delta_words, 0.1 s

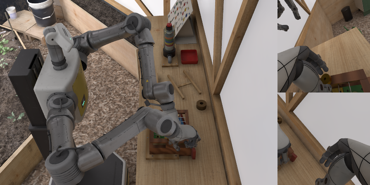R 113 994 730, 0 100 0, 95 0 32, 38, tips 14 23 134, 26 77 135, 7 78 135, -11 43 71. L 68 1129 878, 0 100 1, -31 0 95, 33, tips 15 -26 134, 26 -75 136, 7 -76 135, -11 -43 66. Base. Camera 1268, -5 69 73, 100 7 0

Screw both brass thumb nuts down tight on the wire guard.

R right 1 away 1 close 1t500500500i500500500m500500500r500500500 L down 1 away 1 ccw 3 close 1t500499500i500500500m500501501r500500503 B500500500
